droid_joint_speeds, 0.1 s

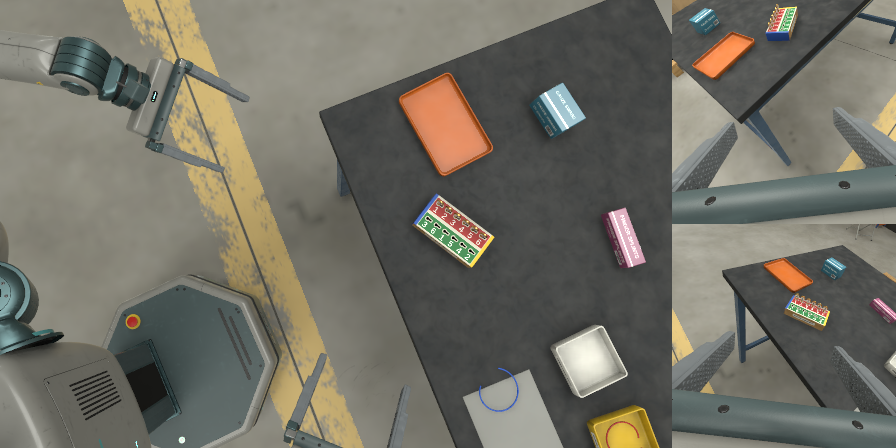R joints 77 48 -45 139 -107 82 38, 539 -114 245, 60 53 -60, 71 -70 8, 128. L joints 64 97 -57 131 -77 45 -13, 502 376 156, 58 -49 -66, -70 -71 -8, 128. Torso joints 578. Camera 569 43 1038, 5 10 -99, 91 -42 0

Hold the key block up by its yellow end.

[-0.01, -0.03, -0.02, -0.03, -0.03, 0.00, -0.02, 0.00, 0.01, -0.19, 0.08, -0.02, -0.16, 0.16, 0.17, 0.00, 0.000]
